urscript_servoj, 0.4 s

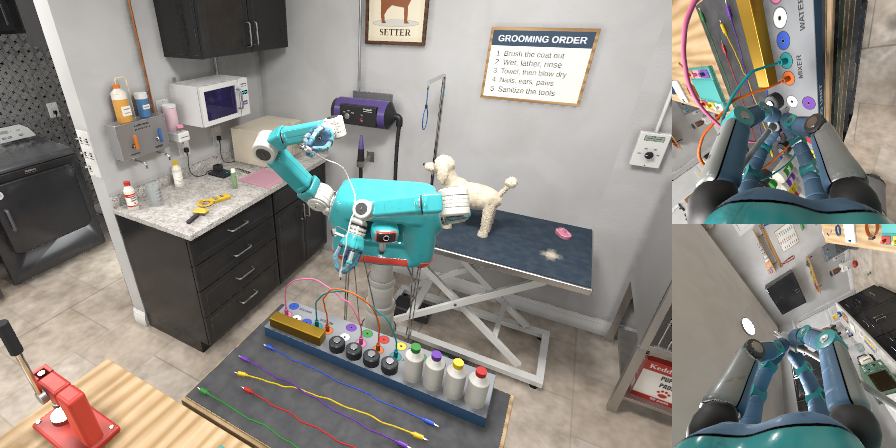R joints 151 72 -80 114 66 -93 -30, 390 -213 1556, 99 -17 -1, 16 95 -27, 3, tips 0 -2 122, 15 0 122, 0 14 123, -8 0 123. L joints 122 24 -84 100 -94 67 -56, 411 -108 1138, 49 -26 -83, -85 -34 -40, 5, tips 0 3 122, 13 0 121, 0 -15 122, -6 0 123. Torso joints 469. Base. Camera 1495 82 1923, -86 -17 -48, -19 98 -1
servoj([2.6273, 1.2602, -1.3993, 1.9831, 1.1519, -1.6158, -0.5253]) # right
rq_move(249) # right
set_thumb([0.000, -0.002, 0.122]) # right
set_index([0.015, 0.000, 0.122]) # right
set_middle([0.000, 0.014, 0.123]) # right
set_ring([-0.008, 0.000, 0.123]) # right
servoj([2.1207, 0.4124, -1.4713, 1.7377, -1.6488, 1.1628, -0.9839]) # left
rq_move(244) # left
set_thumb([0.000, 0.003, 0.122]) # left
set_index([0.013, 0.000, 0.121]) # left
set_middle([0.000, -0.015, 0.122]) # left
set_ring([-0.006, 0.000, 0.123]) # left
set_torso([0.469])
set_base([0.000, 0.000, 0.0000])

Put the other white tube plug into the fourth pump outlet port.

servoj([2.6030, 1.2472, -1.4306, 1.9416, 1.3979, -1.7537, -0.3123]) # right
rq_move(255) # right
set_thumb([0.000, 0.005, 0.118]) # right
set_index([0.003, -0.001, 0.116]) # right
set_middle([0.001, 0.001, 0.117]) # right
set_ring([0.006, 0.000, 0.115]) # right
servoj([2.0637, 0.4192, -1.5061, 1.7123, -1.6584, 1.1431, -1.0313]) # left
rq_move(255) # left
set_thumb([0.000, -0.020, 0.103]) # left
set_index([-0.018, -0.003, 0.098]) # left
set_middle([-0.003, 0.019, 0.095]) # left
set_ring([0.029, 0.000, 0.091]) # left
